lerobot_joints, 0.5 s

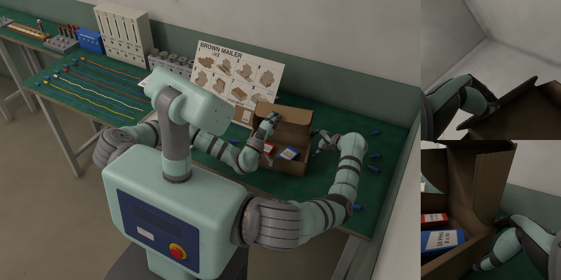R joints 52 28 -13 53 102 -72 -7, 647 -168 56, -9 53 -85, 85 49 21, 68, tips 13 -1 104, 18 79 106, 3 80 105. L joints 69 21 -86 88 -28 -106 147, 569 -50 208, 98 -17 -8, -9 -1 -100, 0, tips 12 -32 104, 16 -43 104, 4 -45 105. Torso joints 236. Base. Camera -354 -361 1037, 60 40 -70, 51 -86 -5
{"right_j1.pos": 52.2, "right_j2.pos": 28.2, "right_j3.pos": -12.8, "right_j4.pos": 52.6, "right_j5.pos": 102.1, "right_j6.pos": -72.1, "right_j7.pos": -7.2, "right_grip.pos": 84, "right_thumb_x.pos": 12.6, "right_thumb_y.pos": -1.1, "right_thumb_z.pos": 104.2, "right_index_x.pos": 18.1, "right_index_y.pos": 79.4, "right_index_z.pos": 105.6, "right_middle_x.pos": 3.5, "right_middle_y.pos": 79.5, "right_middle_z.pos": 105.0, "left_j1.pos": 69.5, "left_j2.pos": 21.2, "left_j3.pos": -86.2, "left_j4.pos": 88.0, "left_j5.pos": -27.6, "left_j6.pos": -105.9, "left_j7.pos": 146.8, "left_grip.pos": 0, "left_thumb_x.pos": 12.1, "left_thumb_y.pos": -32.5, "left_thumb_z.pos": 104.0, "left_index_x.pos": 15.5, "left_index_y.pos": -43.0, "left_index_z.pos": 104.3, "left_middle_x.pos": 4.1, "left_middle_y.pos": -45.2, "left_middle_z.pos": 105.0, "t1.pos": 235.9, "forward.pos": 0.0, "left.pos": 0.0, "turn_left.pos": 0.0}

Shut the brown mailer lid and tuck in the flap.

{"right_j1.pos": 52.2, "right_j2.pos": 28.2, "right_j3.pos": -12.8, "right_j4.pos": 52.6, "right_j5.pos": 102.1, "right_j6.pos": -72.1, "right_j7.pos": -7.3, "right_grip.pos": 83, "right_thumb_x.pos": 12.6, "right_thumb_y.pos": -0.9, "right_thumb_z.pos": 104.3, "right_index_x.pos": 17.2, "right_index_y.pos": 76.4, "right_index_z.pos": 105.6, "right_middle_x.pos": 3.5, "right_middle_y.pos": 79.7, "right_middle_z.pos": 105.0, "left_j1.pos": 65.2, "left_j2.pos": 19.7, "left_j3.pos": -85.5, "left_j4.pos": 95.7, "left_j5.pos": -25.3, "left_j6.pos": -112.0, "left_j7.pos": 141.9, "left_grip.pos": 0, "left_thumb_x.pos": 12.0, "left_thumb_y.pos": -31.2, "left_thumb_z.pos": 104.0, "left_index_x.pos": 15.4, "left_index_y.pos": -43.7, "left_index_z.pos": 104.4, "left_middle_x.pos": 4.1, "left_middle_y.pos": -46.3, "left_middle_z.pos": 105.1, "t1.pos": 236.1, "forward.pos": 0.0, "left.pos": -0.1, "turn_left.pos": 0.0}
